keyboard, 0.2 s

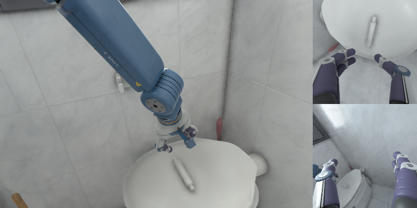R 194 135 -63, 63 6 77, 70 38 -61, 126, tips 0 -75 146, 12 74 147, -12 74 147. L 33 361 423, 14 91 40, -88 30 -37, 44, tips 0 31 146, 12 -30 147, -12 -30 147. Camera 526, -4 47 88, 100 9 0

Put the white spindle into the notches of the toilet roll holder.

L> d2 f33 s6 k2 e3 j3
